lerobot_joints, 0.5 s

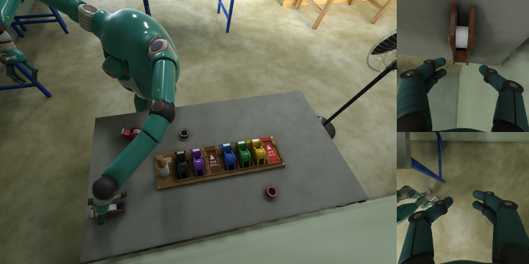R joints 119 101 -107 117 -71 59 -103, 442 -328 200, 29 25 -93, 73 -68 5, 36, tips 0 -27 145, 12 26 146, -12 26 146. L joints 87 63 -82 48 -61 59 48, 672 387 102, 37 -28 -89, 62 79 0, 62, tips 0 40 146, 12 -39 146, -12 -39 146. Torso joints 473. Base. Camera 545 747 879, -43 -26 -87, -55 83 3
{"right_j1.pos": 118.9, "right_j2.pos": 101.1, "right_j3.pos": -106.7, "right_j4.pos": 117.1, "right_j5.pos": -71.3, "right_j6.pos": 58.8, "right_j7.pos": -103.2, "right_grip.pos": 29, "right_thumb_x.pos": 0.0, "right_thumb_y.pos": -27.2, "right_thumb_z.pos": 145.1, "right_index_x.pos": 11.5, "right_index_y.pos": 26.0, "right_index_z.pos": 146.1, "right_middle_x.pos": -11.5, "right_middle_y.pos": 26.2, "right_middle_z.pos": 146.5, "left_j1.pos": 86.7, "left_j2.pos": 62.9, "left_j3.pos": -81.9, "left_j4.pos": 48.3, "left_j5.pos": -60.9, "left_j6.pos": 59.1, "left_j7.pos": 48.5, "left_grip.pos": 49, "left_thumb_x.pos": 0.0, "left_thumb_y.pos": 39.7, "left_thumb_z.pos": 145.7, "left_index_x.pos": 11.5, "left_index_y.pos": -39.3, "left_index_z.pos": 146.4, "left_middle_x.pos": -11.5, "left_middle_y.pos": -39.3, "left_middle_z.pos": 146.4, "t1.pos": 473.3, "forward.pos": 0.0, "left.pos": 0.0, "turn_left.pos": 0.0}

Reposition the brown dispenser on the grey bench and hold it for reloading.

{"right_j1.pos": 118.8, "right_j2.pos": 101.1, "right_j3.pos": -106.8, "right_j4.pos": 117.1, "right_j5.pos": -71.3, "right_j6.pos": 58.8, "right_j7.pos": -103.2, "right_grip.pos": 28, "right_thumb_x.pos": 0.0, "right_thumb_y.pos": -26.8, "right_thumb_z.pos": 145.3, "right_index_x.pos": 11.5, "right_index_y.pos": 25.3, "right_index_z.pos": 145.9, "right_middle_x.pos": -11.5, "right_middle_y.pos": 25.3, "right_middle_z.pos": 145.8, "left_j1.pos": 86.7, "left_j2.pos": 62.9, "left_j3.pos": -81.9, "left_j4.pos": 48.4, "left_j5.pos": -60.9, "left_j6.pos": 59.1, "left_j7.pos": 48.5, "left_grip.pos": 49, "left_thumb_x.pos": 0.0, "left_thumb_y.pos": 40.0, "left_thumb_z.pos": 145.8, "left_index_x.pos": 11.5, "left_index_y.pos": -39.4, "left_index_z.pos": 146.3, "left_middle_x.pos": -11.5, "left_middle_y.pos": -39.3, "left_middle_z.pos": 146.3, "t1.pos": 473.3, "forward.pos": 4.0, "left.pos": -7.2, "turn_left.pos": -0.6}
